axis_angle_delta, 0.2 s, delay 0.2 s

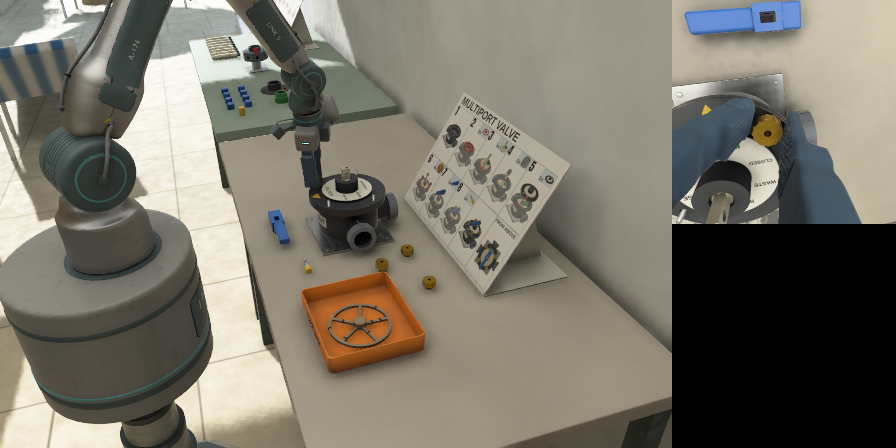R 438 276 130, 5 15 -99, 27 95 16, 29. Base. Camera 309 -937 749, 12 84 -53, 98 -17 -5

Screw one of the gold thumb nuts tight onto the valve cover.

position: 1.5 0.6 -0.2; rotation: 0.19 0.55 -0.81 0.5
base: 0.0 -0.1 -0.2
